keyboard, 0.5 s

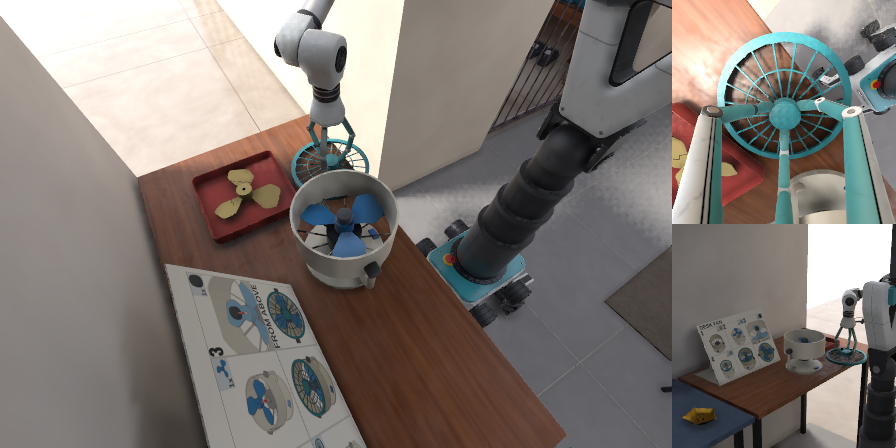R -27 619 602, 0 100 0, 74 0 -67, 40, tips 0 -25 198, 24 14 199, -23 14 199. Camera 1414, -1 84 54, 100 2 0

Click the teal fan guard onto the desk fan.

> d11 r84 w3 x15
